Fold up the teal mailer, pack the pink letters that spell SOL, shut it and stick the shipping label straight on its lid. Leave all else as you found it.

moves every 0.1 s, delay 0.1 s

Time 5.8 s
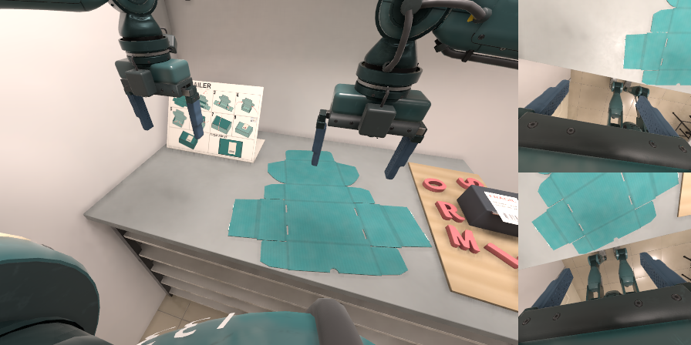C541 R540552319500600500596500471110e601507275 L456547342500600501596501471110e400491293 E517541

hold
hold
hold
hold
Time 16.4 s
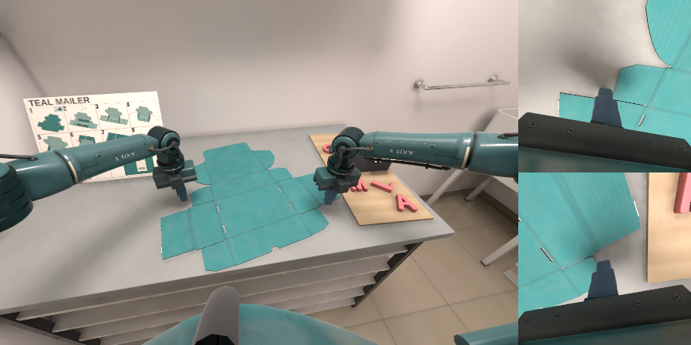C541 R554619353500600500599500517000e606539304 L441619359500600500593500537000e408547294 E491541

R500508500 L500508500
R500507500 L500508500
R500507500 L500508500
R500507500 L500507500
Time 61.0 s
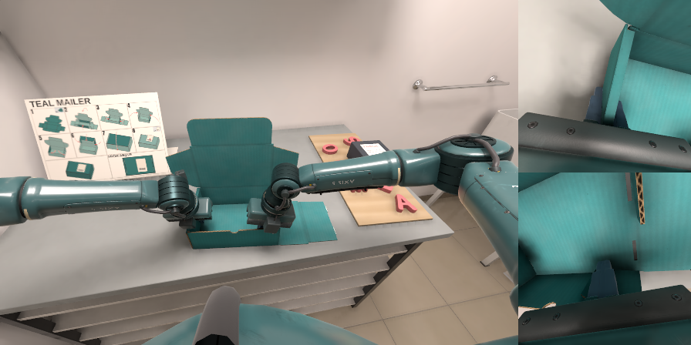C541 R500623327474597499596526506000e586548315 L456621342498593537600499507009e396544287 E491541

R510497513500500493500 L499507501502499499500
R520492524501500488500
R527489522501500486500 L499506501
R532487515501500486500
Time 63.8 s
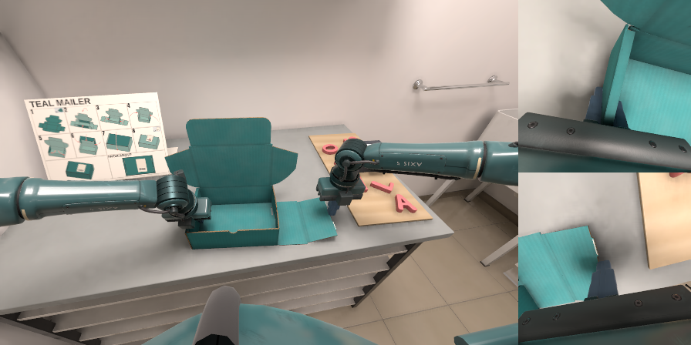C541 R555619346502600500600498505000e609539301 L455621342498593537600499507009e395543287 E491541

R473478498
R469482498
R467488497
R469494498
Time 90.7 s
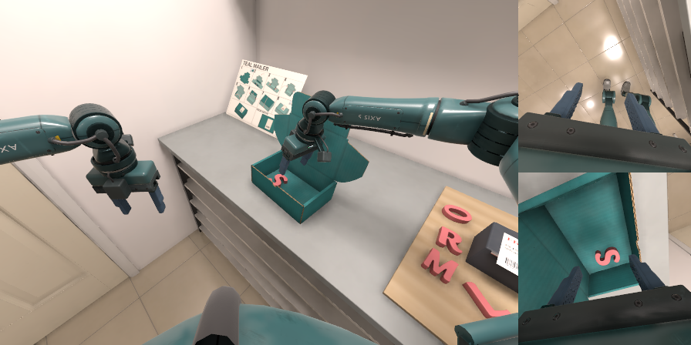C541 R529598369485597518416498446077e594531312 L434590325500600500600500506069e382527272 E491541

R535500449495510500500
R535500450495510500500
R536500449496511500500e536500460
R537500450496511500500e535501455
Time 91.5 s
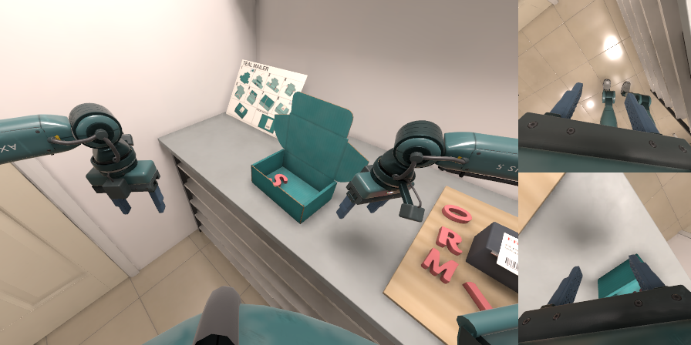C541 R562596325490599512403493478079e628533275 L434590325500600500600500506069e382527272 E491541

R559501488496513499500
R561502500496513499500
R560502511496512499500
R559503518497511499500
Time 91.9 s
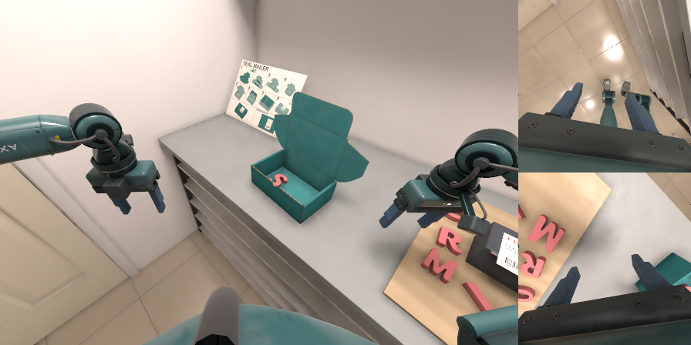C541 R587596320493599509400493498085e634538253 L434590325500600500600500506069e382527272 E491541

R559503522497511499500
R558502523497511498500
R557502523498511498500
R558503523498511498500
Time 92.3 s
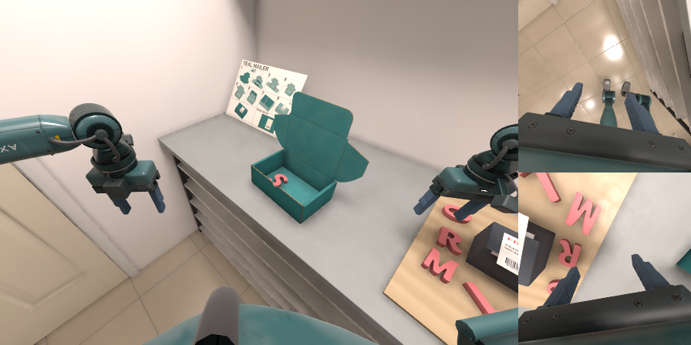C541 R616597330496600504402495517085e634537255 L434590325500600500600500506069e382527272 E491541

R558503523498511498500
R558502523498511498500
R556502522499510498500e492495533
R553502521499510497500e488493537 Le501498500
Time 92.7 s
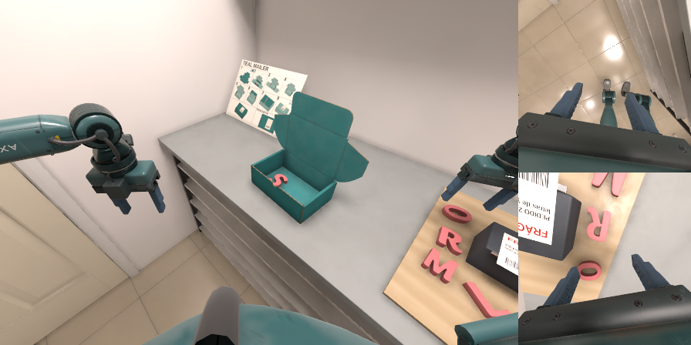C541 R642599339498600501406498534085e631536267 L434590325500600500600500506069e382527272 E491541

R534501514499507497500
R514499507
hold
hold
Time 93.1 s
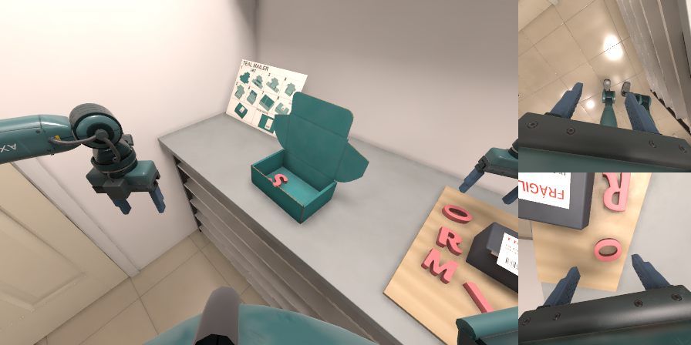C541 R654599344500600500409500541085e629535274 L434590325500600500600500506069e382526272 E491541

hold
hold
R499516503500502500497
R498532505500504500497
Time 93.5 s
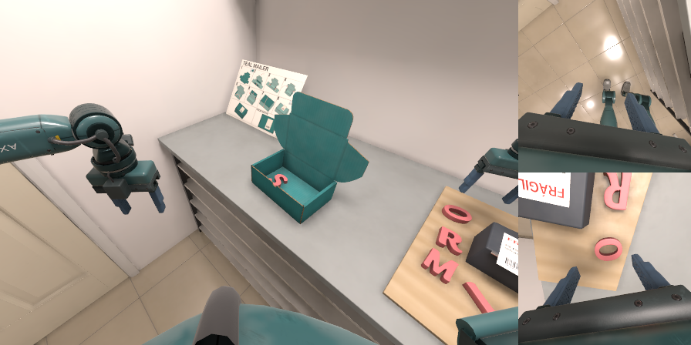C541 R654600344500600500409500542085e629535274 L434590325500600500600500506069e382527272 E491541

R498536505500504500500
R498532504500503500500
R498526502
R500522501
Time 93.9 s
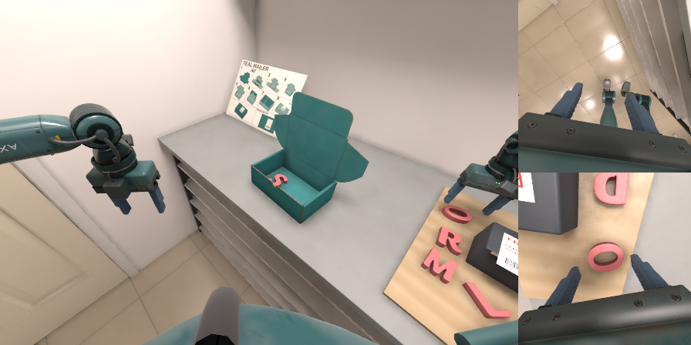C541 R653615346500600499411500546082e626538279 L434590325500600500600500506069e382527272 E491541

R500520501
R500517500
R500511500
hold
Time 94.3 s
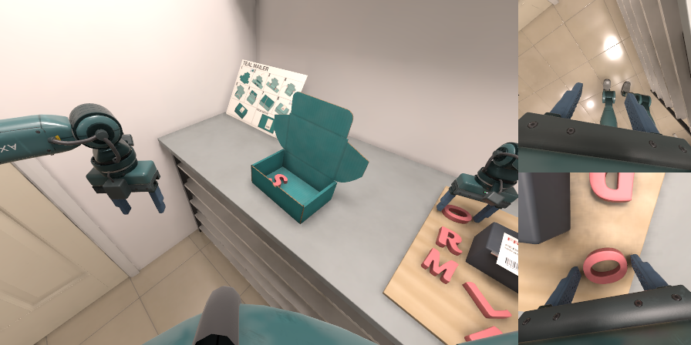C541 R653623346500600499411500546082e625541282 L434590325500600500600500506069e382527272 E491541

hold
R500499500500500500475
hold
hold
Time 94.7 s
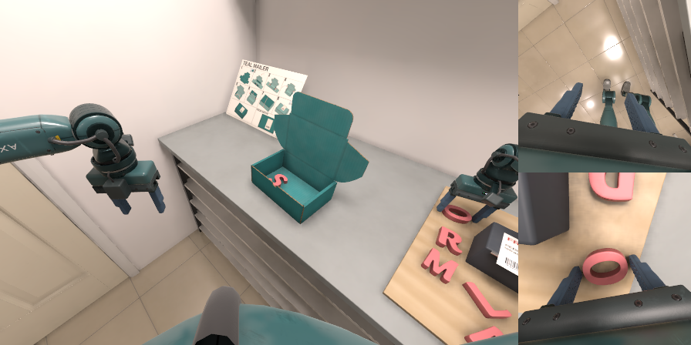C541 R653623346500600500411500546073e624541282 L434590325500600500600500506069e382527272 E491541

hold
R500499500
R500491500
R500480499
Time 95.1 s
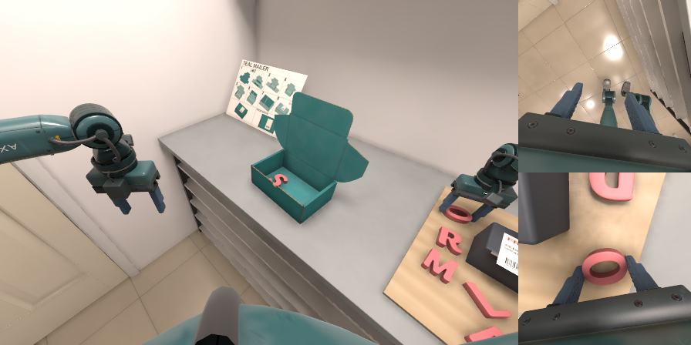C541 R653622346500600499411500546066e625541281 L434590325500600500600500506069e382527272 E491541

R500467499
R499456500
R499452500
R500456499
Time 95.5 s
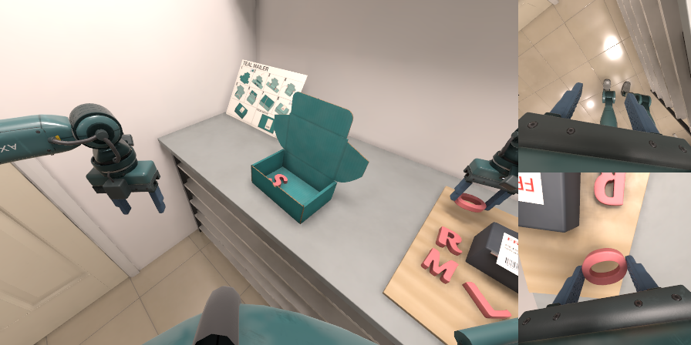C541 R653606346500600500411500546066e627537277 L434590325500600500600500506069e382527272 E491541

R500474499
R500492500
hold
hold
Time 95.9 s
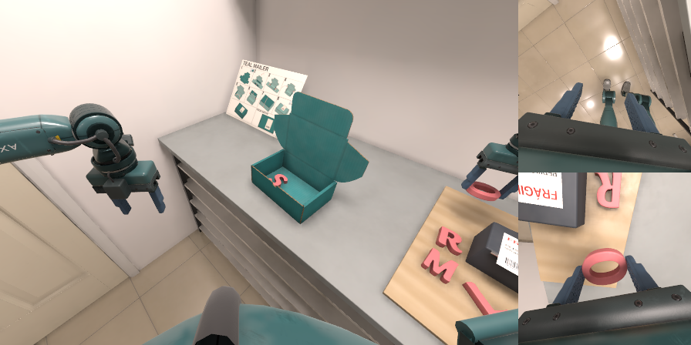C541 R653597346500600500411500546066e628535275 L434590325500600500600500506069e382527272 E491541

R478500491500495500500
R457500482500490500500
R448498478501489500500
R444499477500488501500
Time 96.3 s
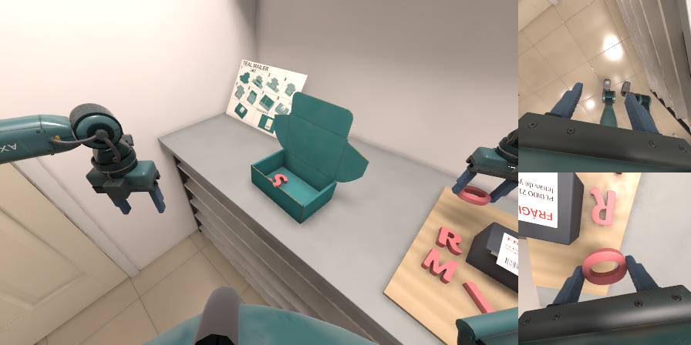C541 R638597340501600500407501536066e632536265 L434590325500600500600500506069e382527272 E491541

R442500476499487501500
R443500476499487501500
R442499476499487501500
R442499476499487501500
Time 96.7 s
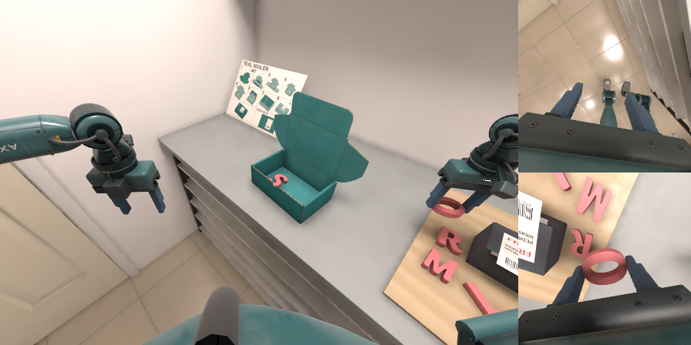C541 R612596329501600500401501516066e633537257 L434590325500600500600500506069e382527272 E491541

R442500476500486501500
R442500477500486500500
R440500483499486500500
R439500492499485501500e492493535 Le501500500
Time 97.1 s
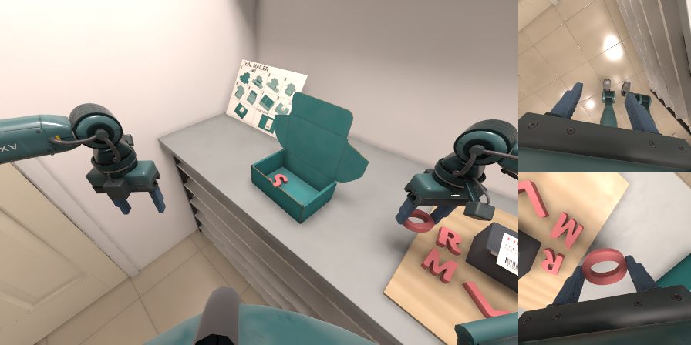C541 R590596321501600501400501498066e633537258 L434590325500600500600500506069e382527272 E491541

R439500505499484501500e484488548
R443500518500484500500e477486558
R449501530500485500500e469487559
R454502540500485501500e463489556
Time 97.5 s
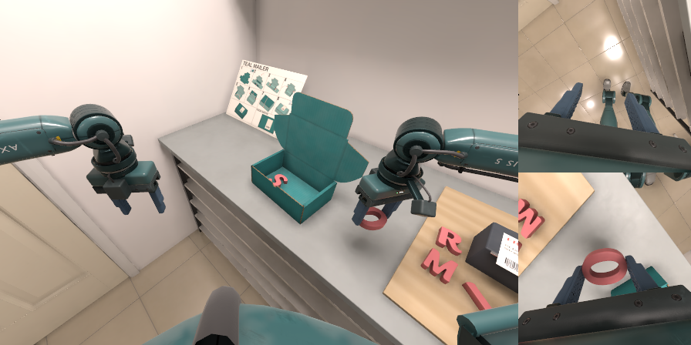C541 R564597325501600500403501474066e626533278 L434590325500600500600500506069e382527272 E491541

R460502547500486501500
R463502550500487501500
R464502552501487501500
R465502552501487500500
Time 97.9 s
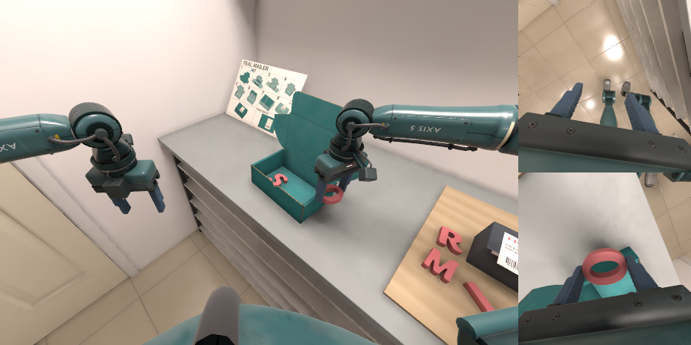C541 R546597345500600499411500454066e609528301 L434589325500600500600500506069e382527272 E491541

R466504552501486500500
R467508550501487501500
R476519537501491500500
R487531520e475514510
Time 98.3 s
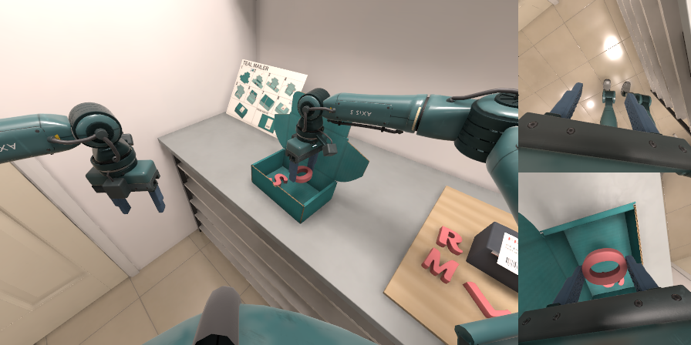C541 R531600366500600499422499438066e587531315 L434589325500600500600500506069e382527272 E491541

R495538511e486516504
R498540507
R498534504
R499524502
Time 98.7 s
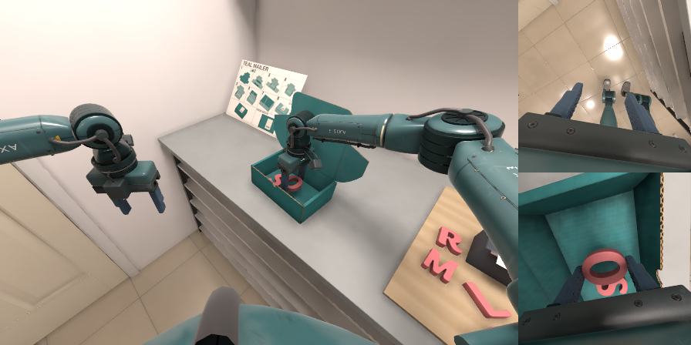C541 R528618371501600499423500437066e577541319 L434590325500600500600500506069e382527272 E491541

R500518501
R500515500501500501511
R500510500
R501504500500500500500
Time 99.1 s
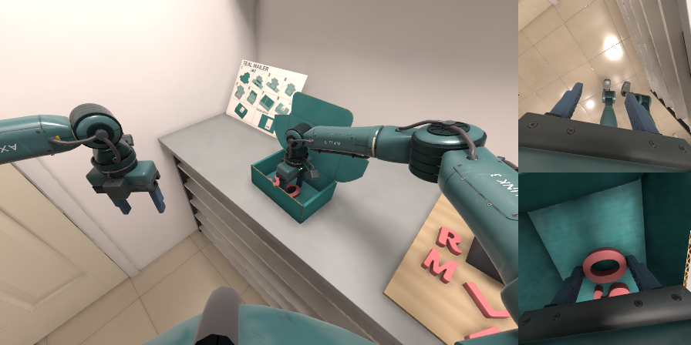C541 R528625371500600500423500437076e576544319 L434590325500600500600500506069e382527272 E491541

hold
R500500500
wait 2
R500480500
R500460500
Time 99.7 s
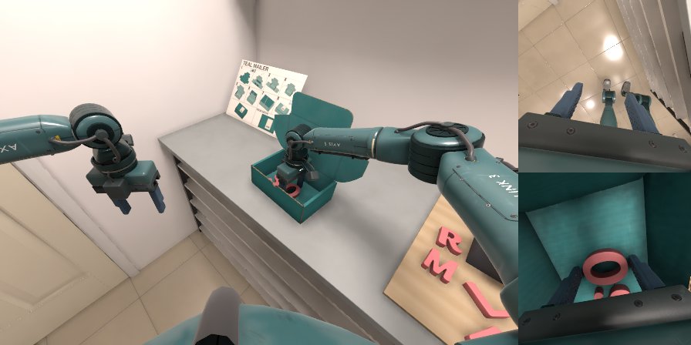C541 R528624371500600500423500437077e576545319 L434590325500600500600500506069e382527272 E491541

R500453499
R501456497499499500500
R507461487499493500500
R514469473500485500500
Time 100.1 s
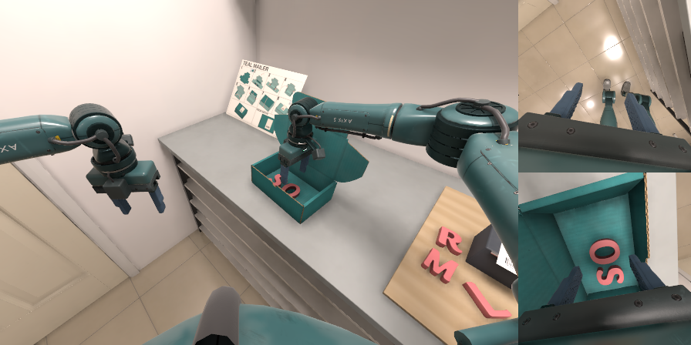C541 R528604370500600500424500435077e580535318 L434590325500600500600500506069e382527272 E491541

R521482458500476500500
R526493448500470499500e546491475
R528499444499468499500e544494472
R529499443499468500500e544497467
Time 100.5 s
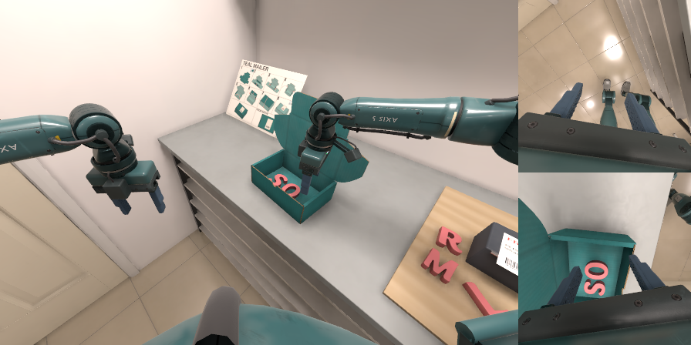C541 R538597351500600501454501411077e597529310 L434590325500600500600500506069e382527272 E491541

R530500443499467500500
R532500444499467500500
R536500447498466500500
R540500450499466499493
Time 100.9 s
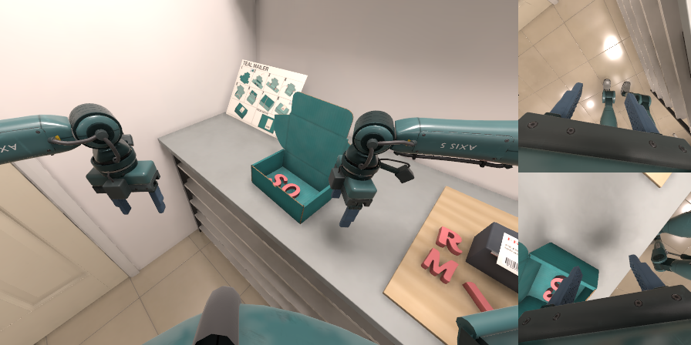C541 R552596326500600501502501400077e616530294 L434590325500600500600500506069e382527272 E491541

R545501455499465499500
R549502460499465500500
R553503465499466500500
R556504470499466500500
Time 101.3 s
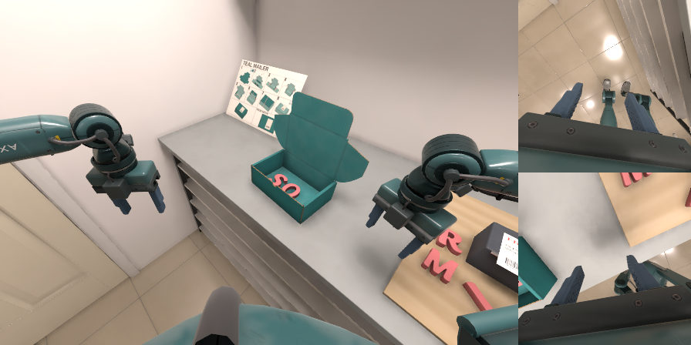C541 R573596308500600501552501415070e631535266 L434590325500600500600500506069e382527272 E491541

R557504474499467500500e502518427
R559504477500467499500e495516432
R560504478500467499500e490512439
R560504477500468499500e487506447
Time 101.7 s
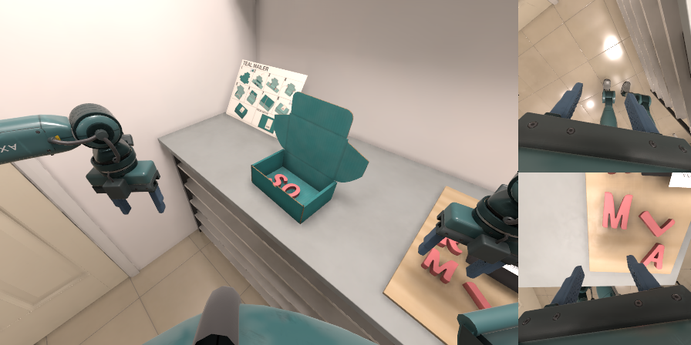C541 R598598297500600500587501451070e633543233 L434590325500600500600500506069e382527272 E491541

R560504477500467499500e486503455
R556504479500470499500e487502468
R536502487500481499500
R513502495
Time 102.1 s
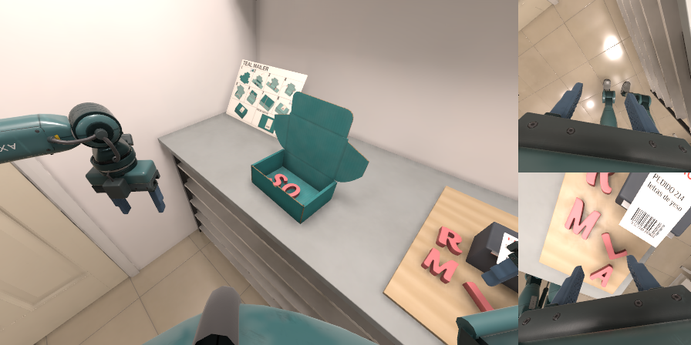C541 R622599288499600500600501493070e628545213 L434590325500600500600500506069e382527272 E491541

R503501500499499499500
R501500500
R500503500500500500461
R500516502
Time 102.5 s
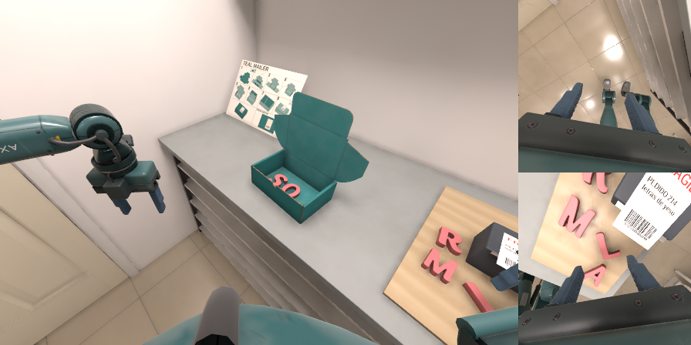C541 R624599287500600500600500496070e627545212 L434590325500600500600500506069e382527272 E491541

R500530505e502503506
R500535506
R500532505
R500526502500499500500
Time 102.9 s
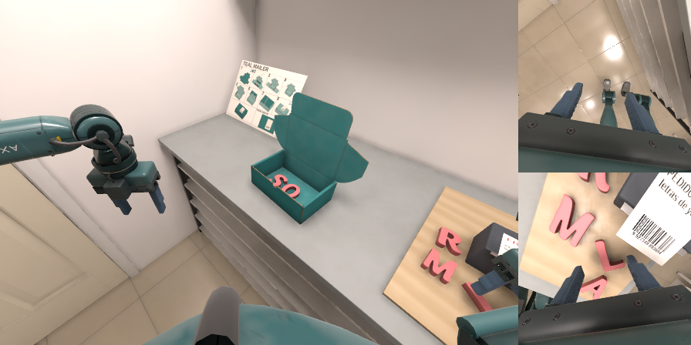C541 R624612289500600500600500496066e628546214 L434590325500600500600500506069e382527272 E491541

R500521500e501504503
R500519500
R500518500
R500511500
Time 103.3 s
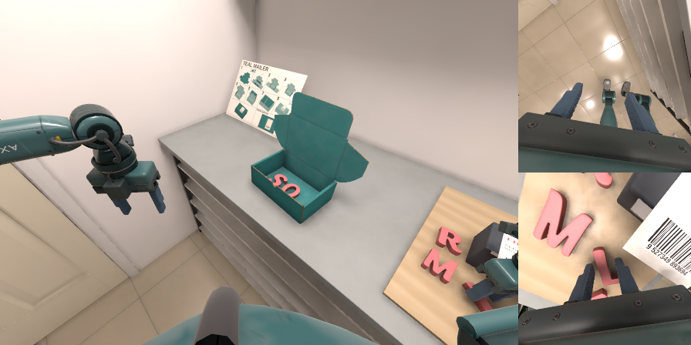C541 R624622289500600500600500497031e629546217 L434590325500600500600500506069e382527272 E491541

hold
hold
R500499500500500500476
hold
R500500500
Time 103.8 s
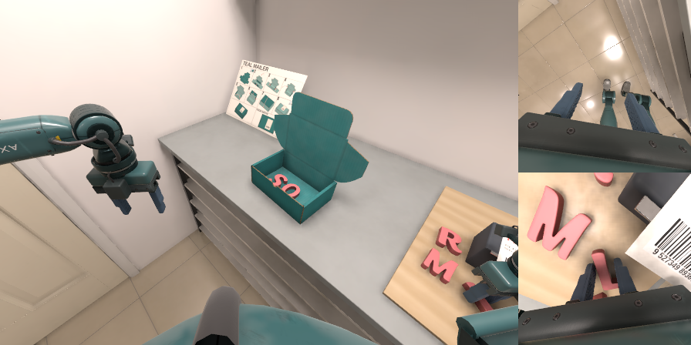C541 R624623289500600500600500497021e629546218 L434590325500600500600500506069e382527272 E491541

hold
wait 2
R500499500
R500491500
R500480500
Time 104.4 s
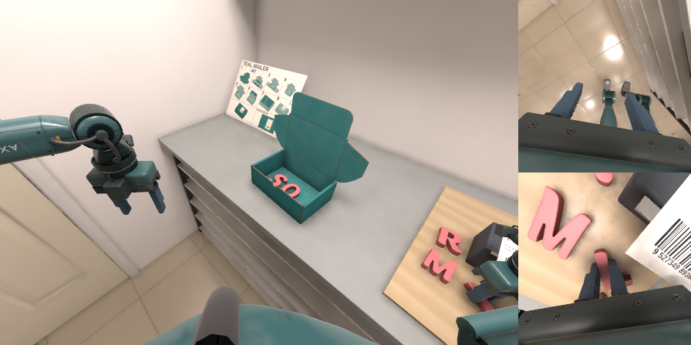C541 R624623289500600500600500497015e629546218 L434590325500600500600500506069e382527272 E491541

R500467500e497500492
R500457500e497500491
R500453500500500500500e498499494
R500456499e499499498
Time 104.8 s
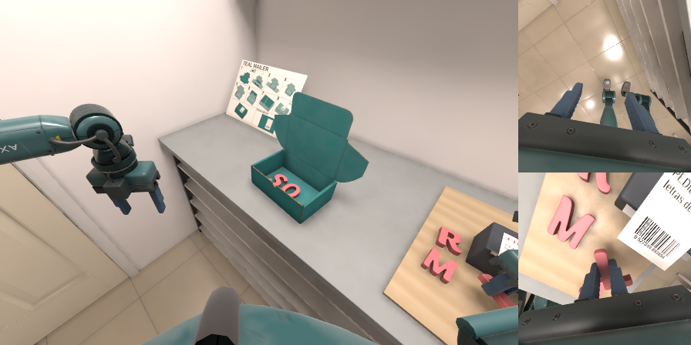C541 R624609289500600500600500497015e628545215 L434590325500600500600500506069e382527272 E491541

R499473500
R499491500
hold
hold
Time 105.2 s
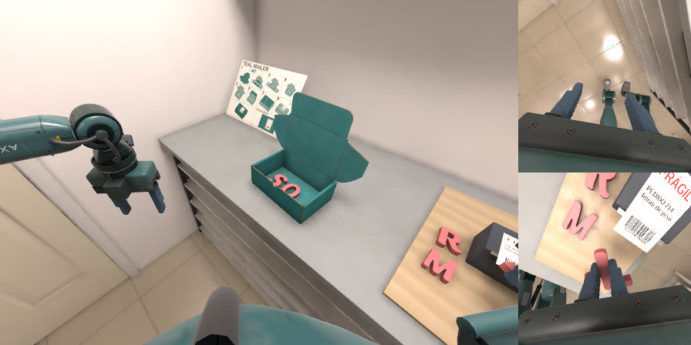C541 R623597289500600500600500497015e628545214 L434590325500600500600500506069e382527272 E491541

R477499513500506500500
R453498526500512500500e513497535
R445499531499513500500e515496547
R445499531500513500500e512493555
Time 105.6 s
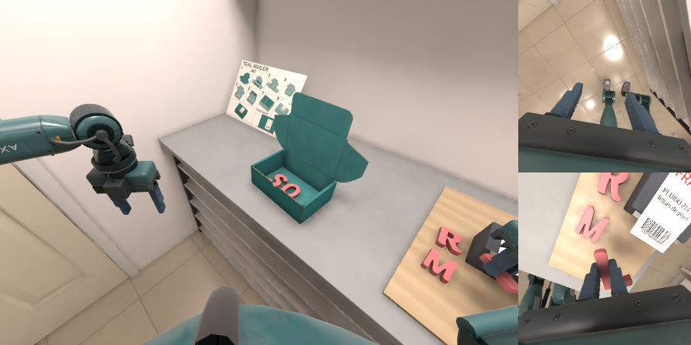C541 R613597295500600500599500488015e631544222 L434590325500600500600500506069e382527272 E491541

R445498530500514500500
R445498530500514500500
R446499533500514501500
R448499535500514501500
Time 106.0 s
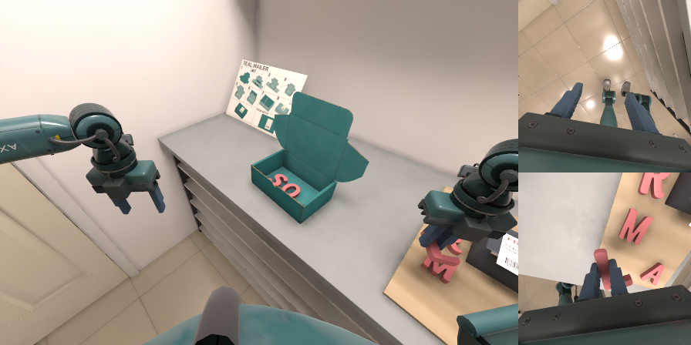C541 R589596308501600499595499468015e634539249 L434590325500600500600500506069e382527272 E491541

R450499538501514500500
R452500541501514500500e473487566
R455501544501514501500e469487559
R458501547501514501500e465490553
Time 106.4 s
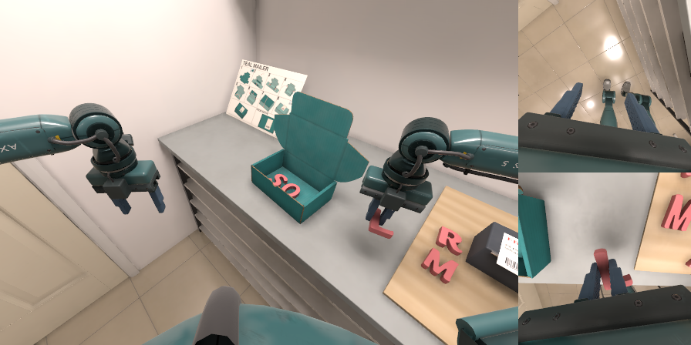C541 R566596325501600499586499448015e626533280 L434590325500600500600500506069e382527272 E491541

R461502549501514500500e460494549
R462503551501514500500e456497545
R463505551501514501500
R466510548501513501500
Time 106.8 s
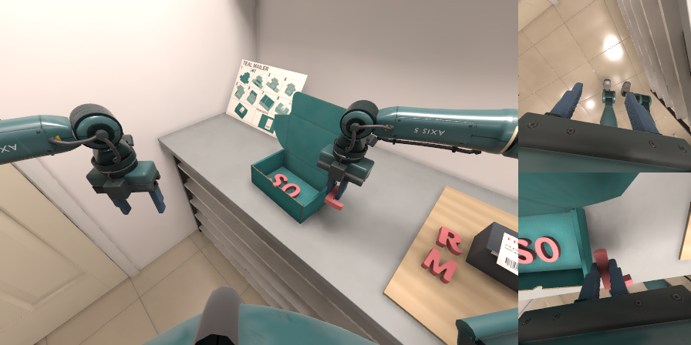C541 R548597345501600499573499431015e608530302 L434590325500600500600500506069e382527272 E491541

R477522533501508500500
R488533518
R496539510
R498540506
